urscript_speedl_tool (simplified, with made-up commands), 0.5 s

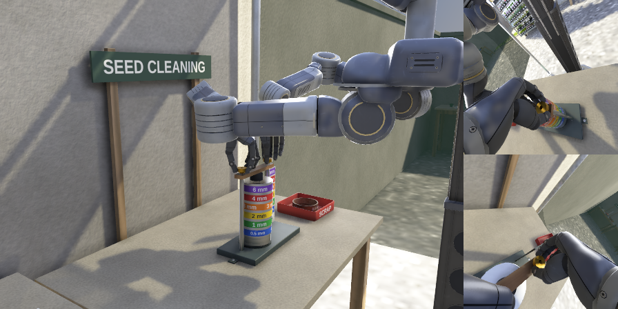R 112 282 1237, 0 100 1, 6 -1 100, 22, tips 16 28 125, 22 65 126, 4 66 126, -13 59 122, -28 62 110. L 29 283 1112, 1 100 1, -100 1 7, 21, tips 18 -28 124, 22 -64 126, 4 -65 125, -13 -58 122, -28 -60 109. Base. Camera 561, 0 21 98, 100 0 0

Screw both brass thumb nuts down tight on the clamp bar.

right: speedl(in_tool([-0.003, -0.003, 0.001, 0.01, 0.00, -1.82]), a=5)
right: rq_move(153)
right: set_thumb([-0.001, -0.021, 0.001])
right: set_index([-0.001, 0.022, 0.000])
right: set_middle([0.000, 0.013, 0.000])
right: set_ring([0.000, 0.028, 0.000])
right: set_little([0.000, 0.028, 0.000])
left: speedl(in_tool([-0.002, -0.006, -0.001, 0.00, 0.01, -1.83]), a=5)
left: rq_move(150)
left: set_thumb([-0.003, 0.024, 0.002])
left: set_index([0.000, -0.024, 0.001])
left: set_middle([0.000, -0.016, 0.001])
left: set_ring([0.000, -0.030, 0.000])
left: set_little([0.000, -0.027, 0.000])
set_base([0.000, 0.000, -0.002])
